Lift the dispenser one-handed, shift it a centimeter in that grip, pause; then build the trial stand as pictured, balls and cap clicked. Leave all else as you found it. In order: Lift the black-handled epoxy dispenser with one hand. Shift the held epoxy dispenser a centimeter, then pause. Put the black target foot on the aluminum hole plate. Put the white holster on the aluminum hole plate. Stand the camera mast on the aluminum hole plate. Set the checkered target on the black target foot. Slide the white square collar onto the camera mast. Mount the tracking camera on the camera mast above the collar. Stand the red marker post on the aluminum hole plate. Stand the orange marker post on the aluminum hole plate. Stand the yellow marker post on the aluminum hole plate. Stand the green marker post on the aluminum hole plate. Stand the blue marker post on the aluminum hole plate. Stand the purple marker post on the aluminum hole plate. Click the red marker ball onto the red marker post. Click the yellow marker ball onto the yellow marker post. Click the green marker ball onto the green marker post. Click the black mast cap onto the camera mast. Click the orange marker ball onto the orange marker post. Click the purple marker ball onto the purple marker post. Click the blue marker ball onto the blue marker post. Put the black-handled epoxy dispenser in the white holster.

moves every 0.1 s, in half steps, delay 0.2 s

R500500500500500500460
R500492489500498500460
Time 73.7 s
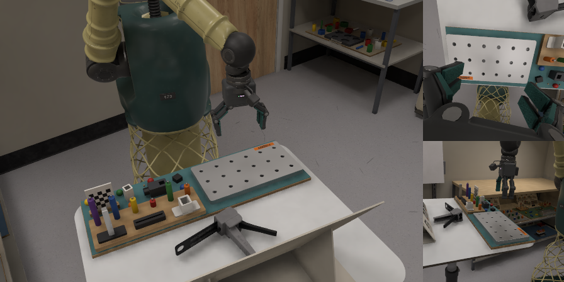C536 R512655477500600500402500482112e428543543

R499480473500496500460
R498482445500492500460
R498498416500486500463
R497514398500482500500
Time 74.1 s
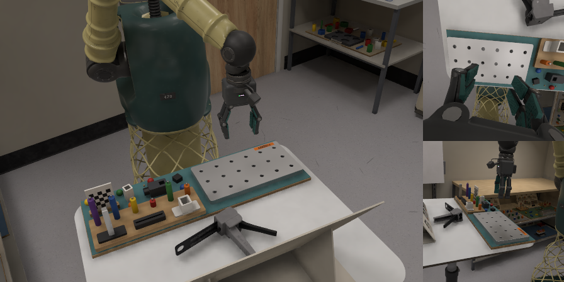C536 R512652471500600500402500478057e427545539

R496524394500482500500
R497526396500482500500
R498526399498482499500e502560425
R497528396498484499500e502564426
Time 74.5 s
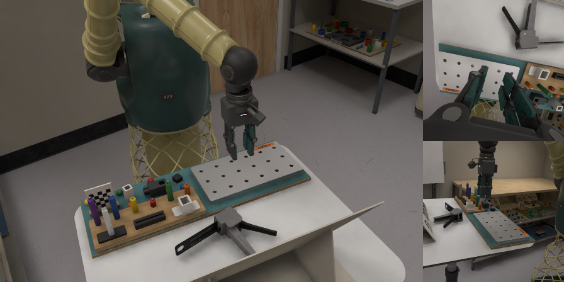C536 R511656449500600501406500466033e428555523

R496530395498484499500
R496530395498482499500
R497532396498482499500
R498536405498484499500
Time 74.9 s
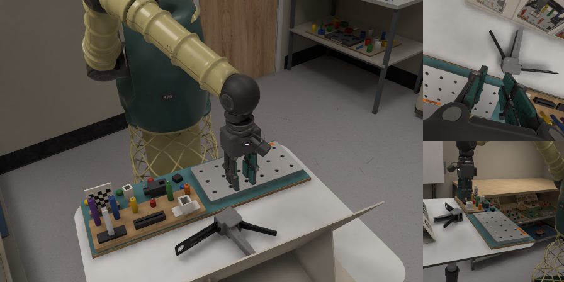C536 R510662426500600501411501454033e429570507

R498540420498488499500
R500538445497492501500
R500534470497494501500
R503522488
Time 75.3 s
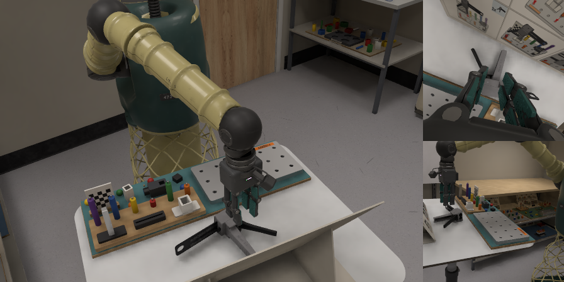C536 R509670409500600501416501446033e432586497

R502508496
hold
hold
hold
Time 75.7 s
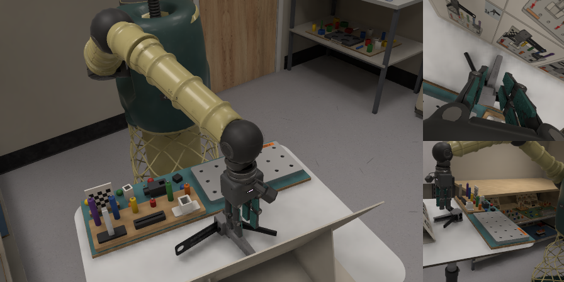C536 R509673407500600501417500445033e433588495

R499502502
R497516501499500497500
R496532498498500495500
R497550497
R499562497e495524482
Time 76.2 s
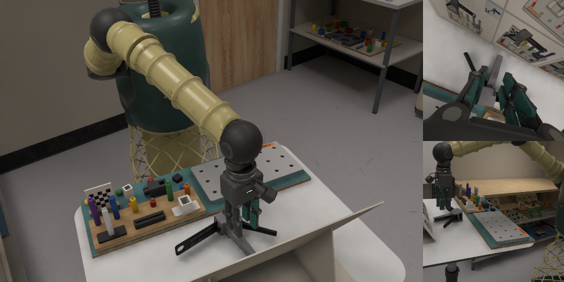C536 R509675407501600500417501445033e432588495

R502560501
R500548500
R500534500
R502522501
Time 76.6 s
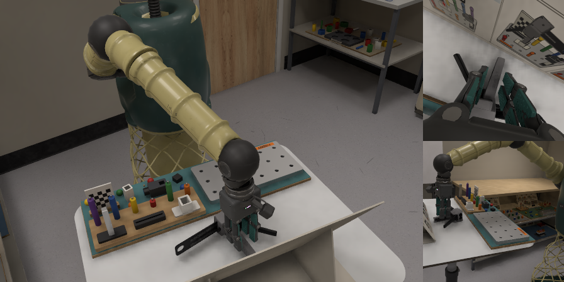C536 R509687406502600500417502445033e432593492

hold
R499502502
R499498502500500500475
hold
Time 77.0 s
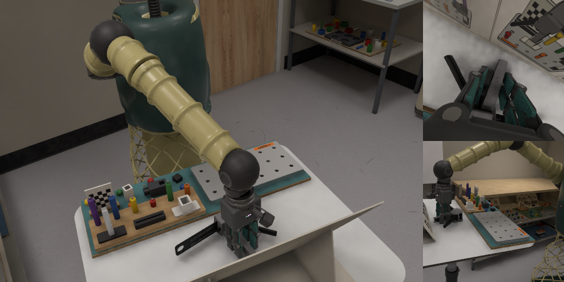C536 R509691406502600500417502445033e432594491

R500500500
hold
hold
hold
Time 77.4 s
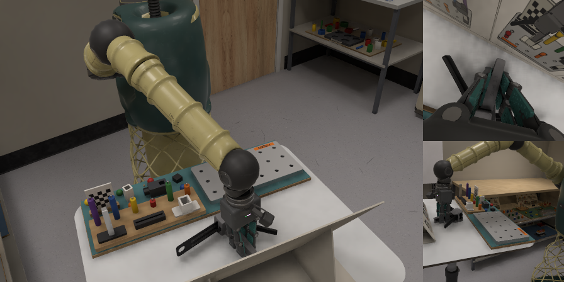C536 R509691407502600500417502445019e432594491

R498480499501502498500
R497458501507506494500
R494444504519516486500
R493444506532528481500
R490452507542532479500
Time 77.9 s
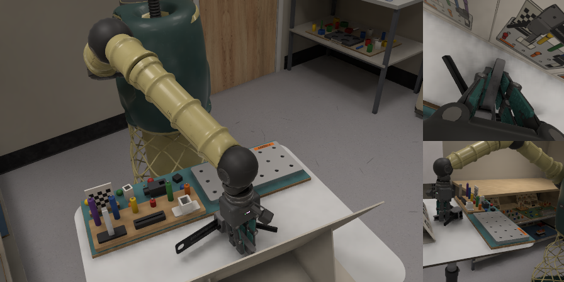C536 R508686407505600503415506448019e429593491

R490458507544532480500
R490464507546530481500
R490464509548530484500
R488468508549530487500
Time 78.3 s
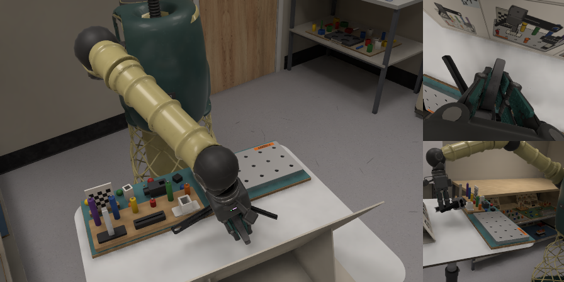C536 R506675408523593528408530474019e420599485

R490470509551528488500
R487470510552526490500
R485472509553524493500
R485472509553520493500
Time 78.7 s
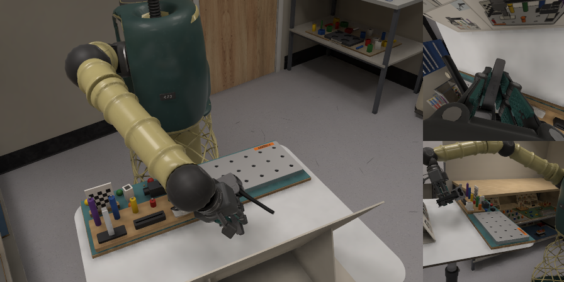C536 R504668410540576551410543507019e415609479

R484472511555518494500
R483472510556518496500
R481470509558516497500
R478468510558512497500
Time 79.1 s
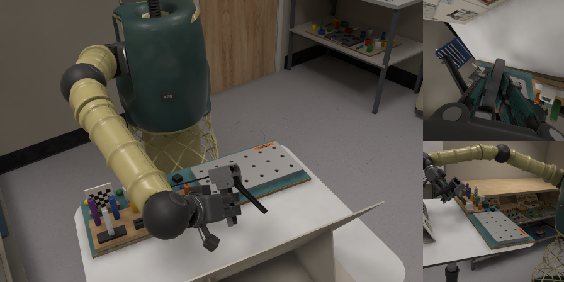C536 R500662412552550569415537537019e410619475

R475470513557508499500
R470470513556504501500
R468470514555502500500
R470474513542502499500e449518491
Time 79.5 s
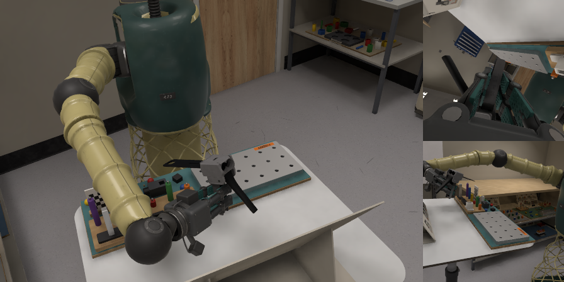C536 R495656414559519579419519556019e403626472

R475480511529500499500
R486488507515500500500
hold
hold
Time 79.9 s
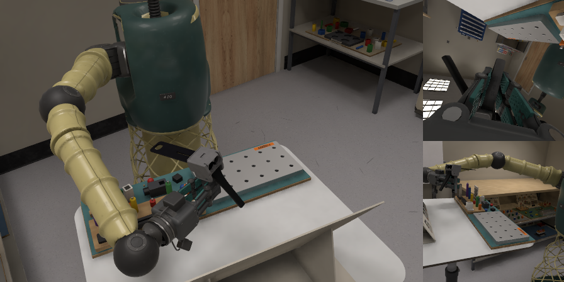C536 R489651416559497580420503559019e395628471

hold
R500500500500500500510
hold
R502500501500500500490
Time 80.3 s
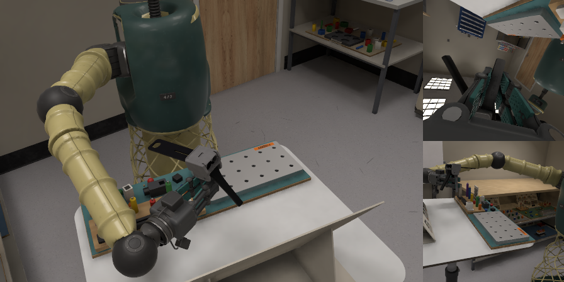C536 R489651416559496580420502560019e395629471

R500498500500500500479
hold
hold
R501498503
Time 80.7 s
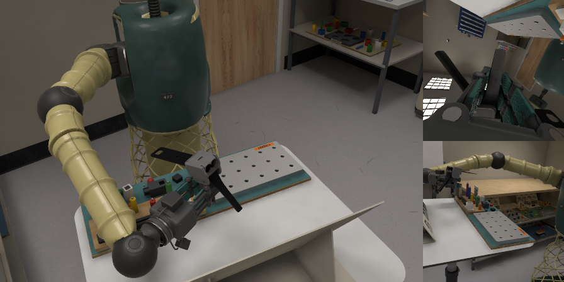C536 R489650416559496580420502560021e395629471

R501488503
R500478500
R500482500
hold
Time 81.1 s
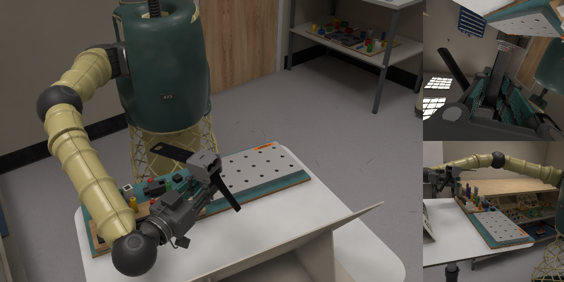C536 R489648416559496580420502560020e394627471

hold
hold
hold
hold
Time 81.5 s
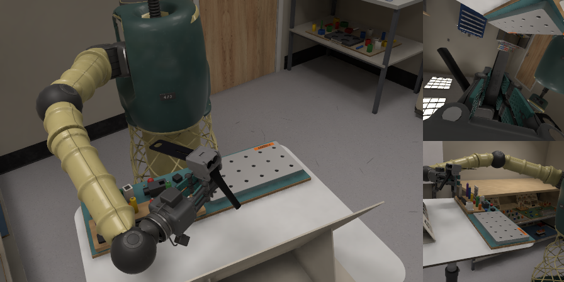C536 R489648416559496580420502560020e394627471

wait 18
R515512496483500499500
R531524489463498499500
R538530488451496498500
R533534490444494499500
R523534493439490500500
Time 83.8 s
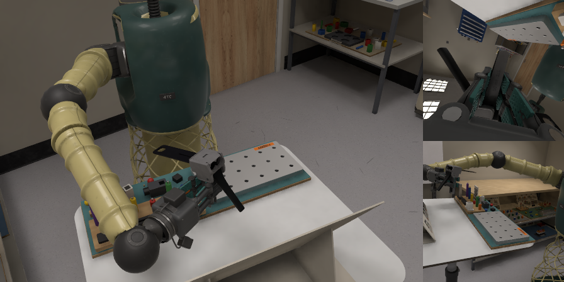C536 R493651415559510580419513557020e402627472

R518532493439486500500
R518530493441484500500
R516530494443480501500
R511530494444478504500
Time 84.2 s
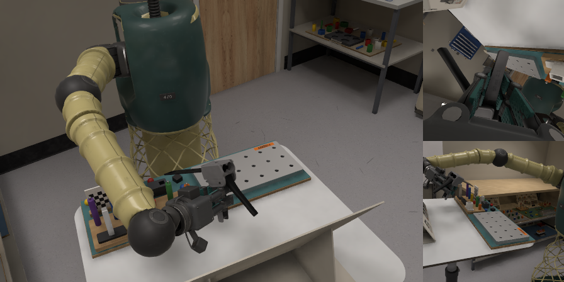C536 R498659413553543574415536540020e410620475

R511530494445476506500
R509530495445472506500
R509532495446470509500
R507532494449468511500
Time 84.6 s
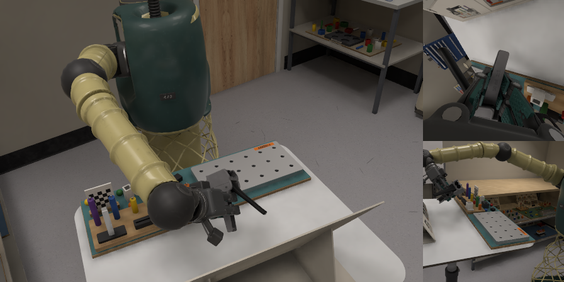C536 R501666411540572558410544507020e415609479

R507532494451468513500
R508536497452466514500
R505536498453464517500e524452530
R506542496456462520500
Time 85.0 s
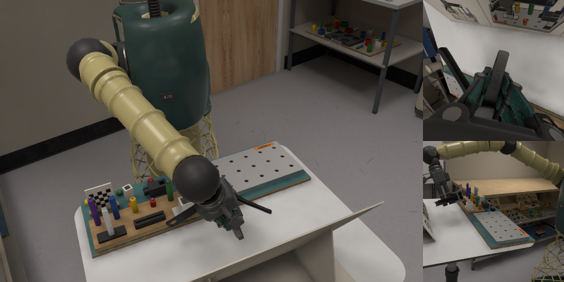C536 R503673410522591534410532471020e420598485

R506548496460464522500
R505552498470472518500
R504546500482482512500
R502538501491492505500
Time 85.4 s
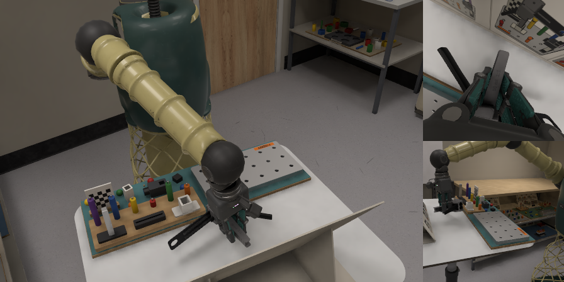C536 R504683409502600508420507441020e427592491

R500528500
R502512501
R501502503
hold
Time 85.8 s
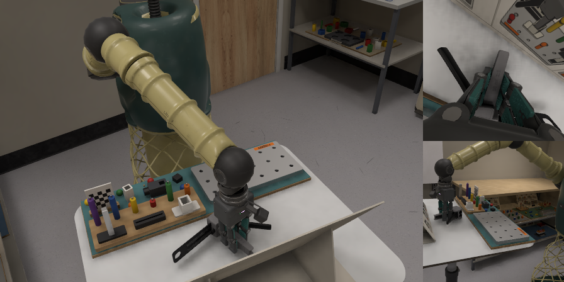C536 R504691408498600502423500436020e429593491

hold
R500500500500500500510
hold
hold
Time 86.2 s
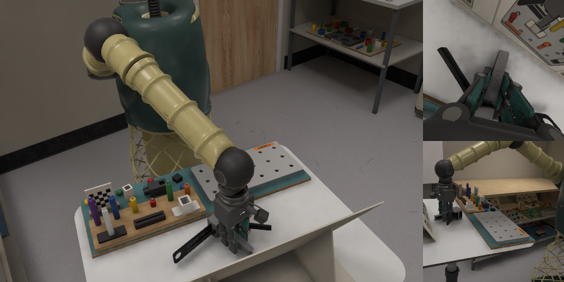C536 R504691409499600502423500436021e429593491

hold
hold
R503500499
R506500496
hold
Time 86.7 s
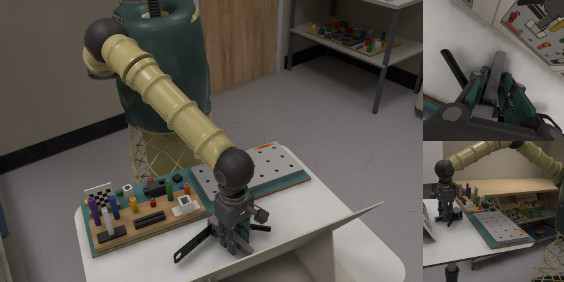C536 R504691408499600502423500436031e430593491

hold
hold
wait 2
R500480500
R500460500
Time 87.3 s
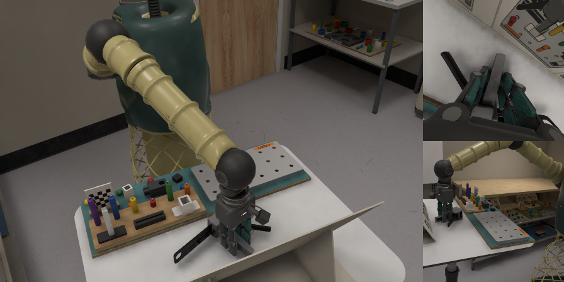C536 R505691408499600502423500436031e430594491

R500448500
R497450501500498500500
R483448504500490500500
R467446510500480500500
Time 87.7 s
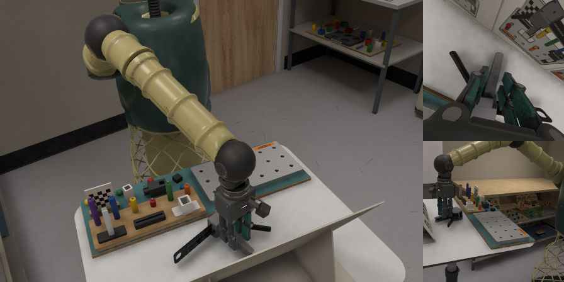C536 R505683408499600502423500436031e429590493

R452456514500470500500e445462506
R445472515498464499505
R443488515500462500500
R444492517500462500500
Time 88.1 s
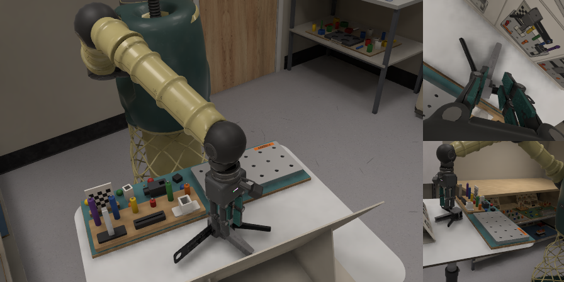C536 R497673410499600501435500424031e419581495

R444494519501462498500
R443496516501462498500
R443500516500462500500
R444502517500462500500
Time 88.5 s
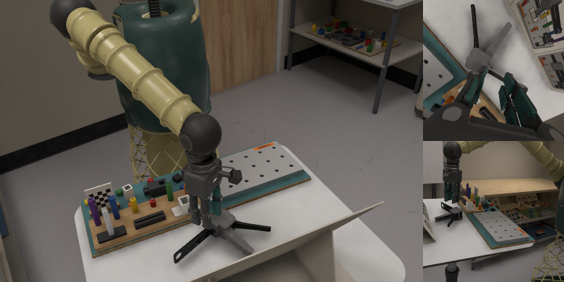C536 R485671414500600500459500409036e405576496

R444500517501462498500e428494499
R443500516501462498500e426498498
R441502516500462500500e429498502
R444502517500462500500
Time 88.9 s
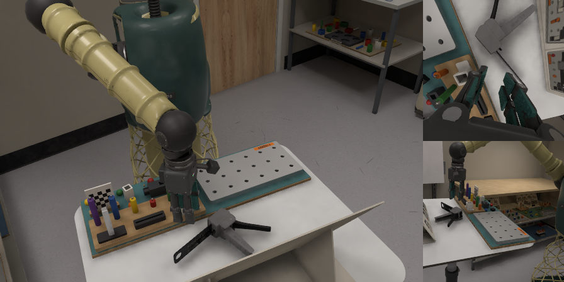C536 R473672418500600500487500401036e389573496

R446504518500462500500
R444508517501462498500
R444514517501462498500
R447518516500464500500
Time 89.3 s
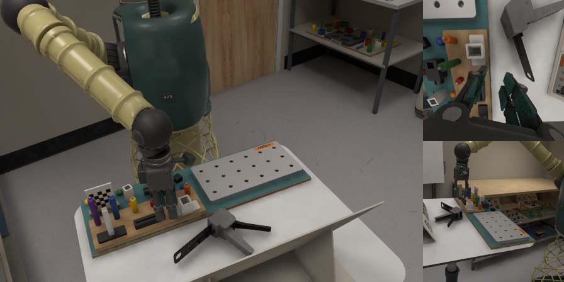C536 R460673421501600499516499401036e375573497

R461522514502474501500
R479526508502484501500
R492518503
R497506501
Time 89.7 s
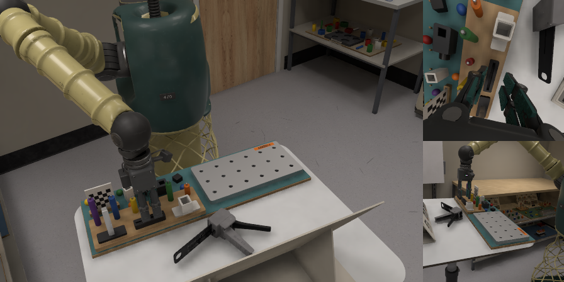C536 R451677425502600500538499408036e365576497

hold
hold
R502516501499500502500
R504530502
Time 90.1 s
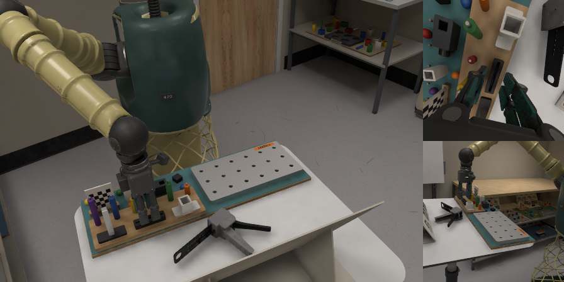C536 R450679425502600500540499408036e365576497

R504530502501500503500e506514487
R500520500
R498512499
hold
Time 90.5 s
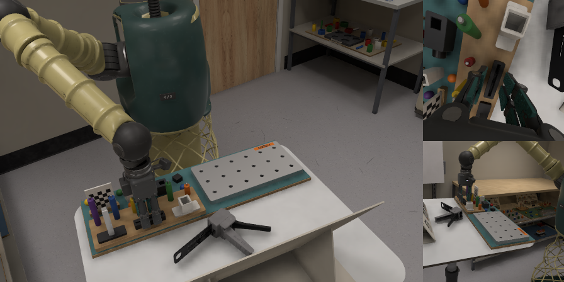C536 R450684425500600500540500408036e366578495

hold
R502500501498500499473
hold
hold
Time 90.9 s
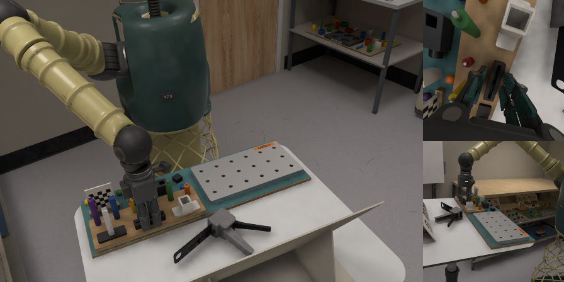C536 R450685425500600500540500408036e366578495

R500498500
hold
hold
hold
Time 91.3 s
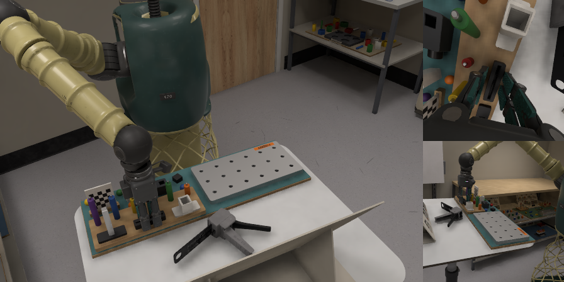C536 R450685425501600500540499408021e366578495

hold
R502480501
R504458502
R519438511
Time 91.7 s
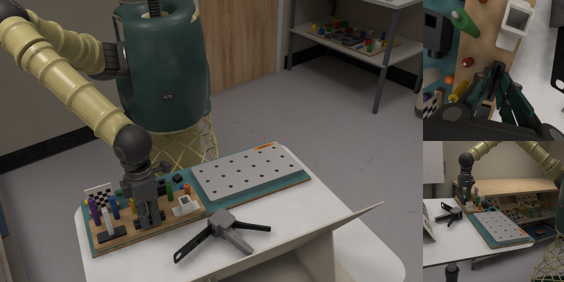C536 R450684425501600500540500408021e366578496

R541432522
R567446536
R586468544e553480508
R593486547e560488502
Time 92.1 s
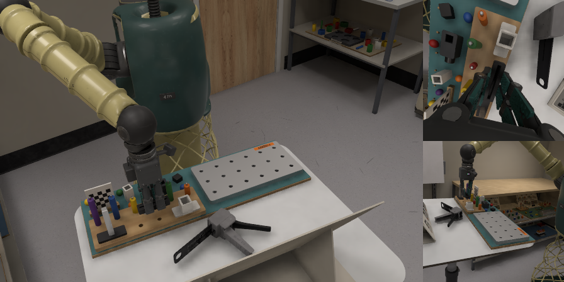C536 R458671429501600500540499408021e371571500

R593496547e563492501
R594502550e565494500
R596502551
R596502551
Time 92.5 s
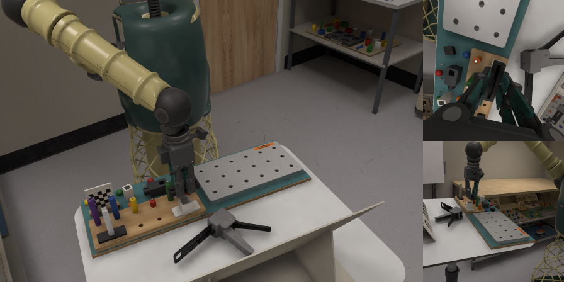C536 R478669439500600500540500408021e384569500

R595502548
R593502547
R594502550e570504504
R596504551
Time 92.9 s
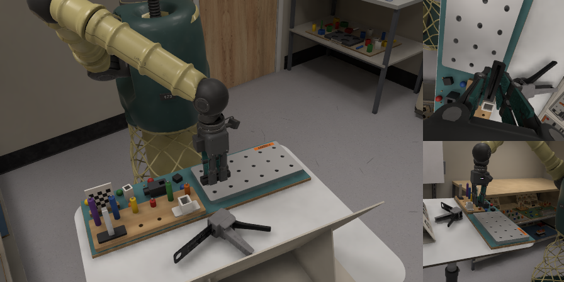C536 R499670449500600500540500408021e401568502

R594504550
R594504550
R592504549
R592506549
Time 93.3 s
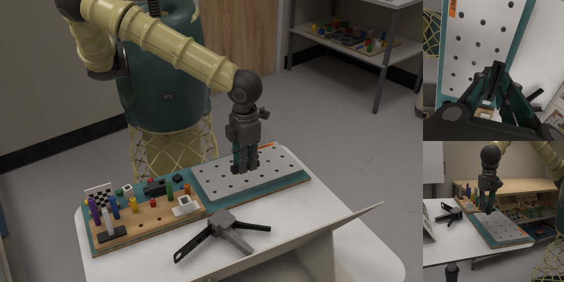C536 R519671460500600500540500408021e417569504

R591510546e570520511
R580520542501500498500e563526506
R565528535
R539530521
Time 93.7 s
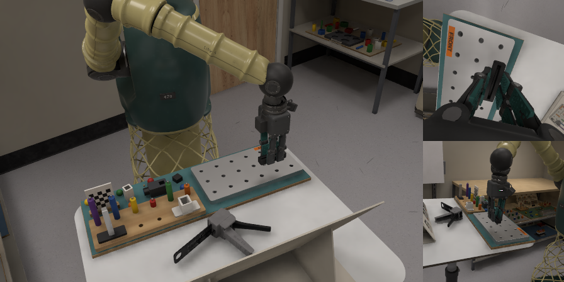C536 R538673470500600500540500408021e433573507

R516528509
R502518501
hold
hold
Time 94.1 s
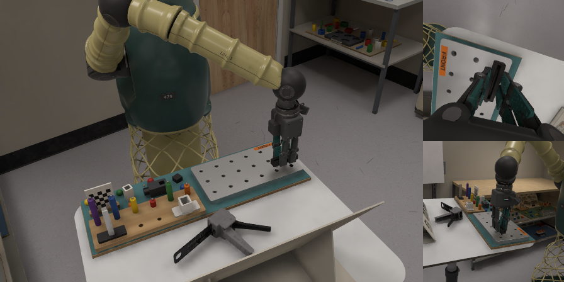C536 R544679472501600500540500408021e438576507

hold
hold
R502504501
R503508499498498499500
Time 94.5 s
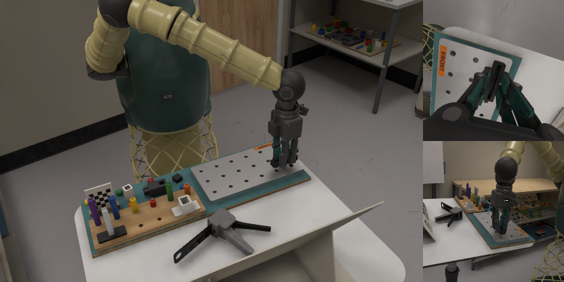C536 R544679473501600500540500408021e438575507

R503510499
R500510500
R500510500
R500512500
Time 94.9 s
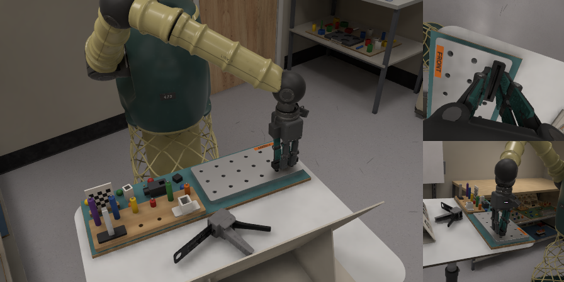C536 R544681472501600499541499409021e439576507

R500514500
R500516500
hold
R500502500
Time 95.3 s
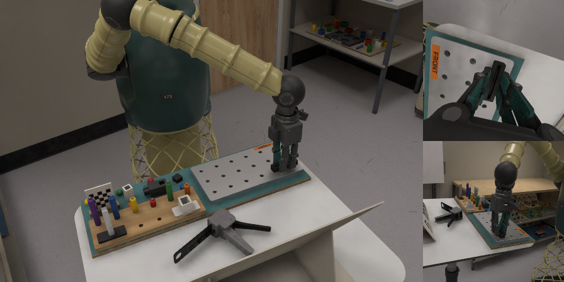C536 R544684472501600499540499409021e440577507

hold
hold
R500500500500500500510
R500500500500500500508
hold
